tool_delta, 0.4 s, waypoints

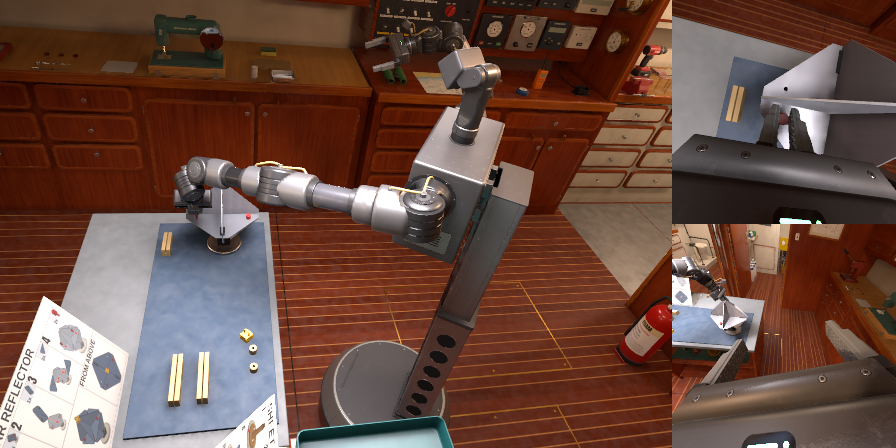R 207 602 1646, -93 35 -12, -24 -34 91, 110. L -336 1009 1196, -8 86 51, 99 0 16, 14. Base. Camera 2018, 8 64 76, 99 -13 0

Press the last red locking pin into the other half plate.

R500500500 L495500510500500500486 B500500500
